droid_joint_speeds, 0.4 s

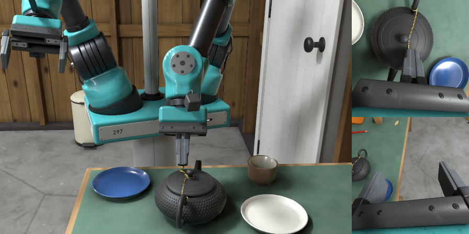R joints 3 1 122 59 -17 96, 531 -374 284, 87 -15 -47, -8 -98 16, 94. L joints -28 49 107 -94 20 -87, 672 -117 95, 52 -19 -83, -34 -94 0, 0. Camera 1339 -344 479, -88 28 -38, 31 95 0

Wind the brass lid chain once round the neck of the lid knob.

[0.00, 0.00, 0.00, 0.00, 0.00, 0.00, 0.00, 0.04, -0.01, 0.03, -0.10, -0.01, 0.09, 1.00]
